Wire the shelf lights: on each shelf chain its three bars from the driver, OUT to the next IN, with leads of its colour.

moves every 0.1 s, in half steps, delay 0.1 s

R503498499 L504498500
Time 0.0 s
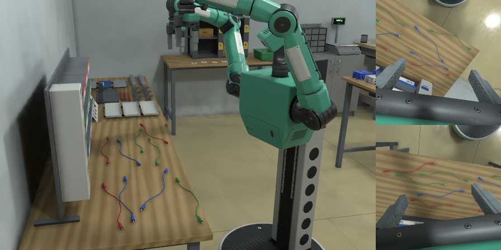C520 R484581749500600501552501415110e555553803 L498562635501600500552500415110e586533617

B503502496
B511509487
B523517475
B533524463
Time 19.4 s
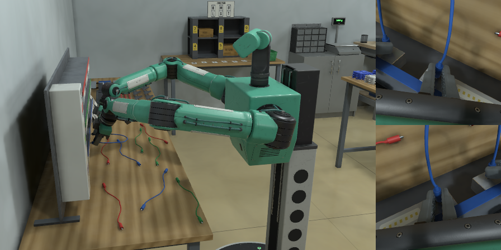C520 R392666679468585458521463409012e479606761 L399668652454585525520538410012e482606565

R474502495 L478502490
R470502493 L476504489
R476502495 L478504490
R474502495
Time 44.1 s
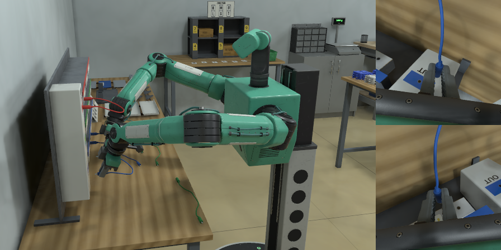C520 R411669622469585458519462409012e462595727 L420671584455585526519538409012e511596509

R491482463501500503500 L478486529
R491486472 L480488519
R490492484 L484492510
R487496494 L486496502
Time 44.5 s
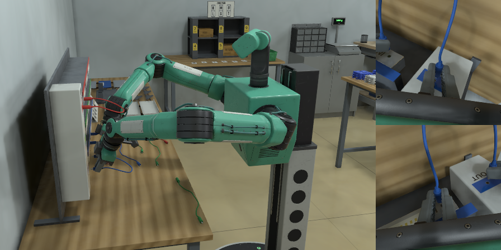C520 R409666616468585458520463409012e461594721 L415669589454585525520538409012e507596513

R486498498 L486498498
R486498498 L486498496e490502511
R486500498 L485500495
R481500498 L481500493
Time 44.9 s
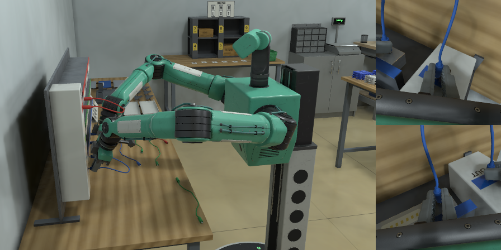C520 R406666615468585458520463409012e460596720 L413668588455585526519538409012e506596515

R478502496 L476502491499500502500
R473502496 L471502491
R471504495 L469502490
R473504496 L476504491
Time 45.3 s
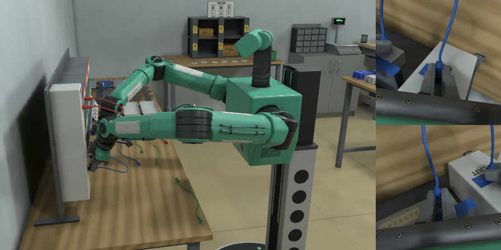C520 R404666615469586458520463409012e460598718 L411668588456586526519537409012e505598516

L474504490
hold
hold
R487500499499500502500 L486502496498498504500
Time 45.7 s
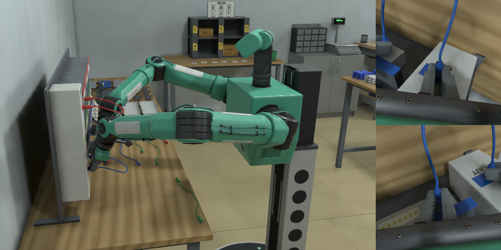C520 R404666615470586459520463409012e459598718 L411668588457586527519537409012e504599516

R498498499e504488502 L498500499499500502500
R505498503499500502500 L504498502
R510498502 L510498502
hold
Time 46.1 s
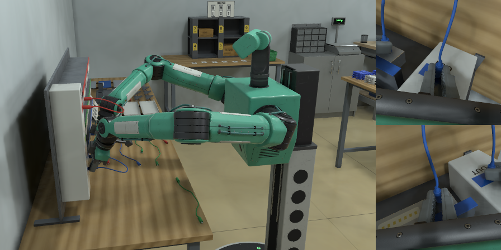C520 R404666615470586458520463409012e460596719 L411668588457586526519537409012e505597516

hold
hold
R505496503500500500500 L504496502 B500500500
hold
hold
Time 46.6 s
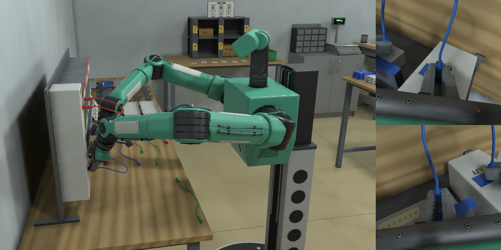C520 R404666615469585458520463409012e460596719 L411668588456586526519537409012e505597515

hold
R504496500500500500512 L504496500499500502512
hold
R504496502 L504496502500500500500
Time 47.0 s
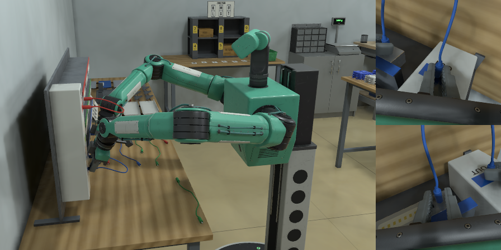C520 R405666615469585458520463409024e460596719 L411668588456586526518537409023e505597515

hold
L502500501
R507496503 L509496500
R516492508 L518492499
